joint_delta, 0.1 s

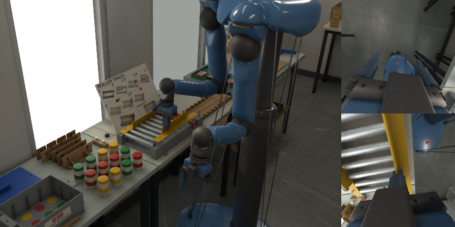R joints -19 -18 126 0 -108 156, 305 -137 124, 0 0 -100, -69 73 0, 3. L joints 40 -15 127 0 -103 -1, 302 401 148, 13 11 -99, 64 -77 0, 94. Torso joints 777. Base. Camera 623 1502 1081, -18 -87 -47, -98 19 2

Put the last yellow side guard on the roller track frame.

R498500496499502502497 L500500499500500500500 B500500500
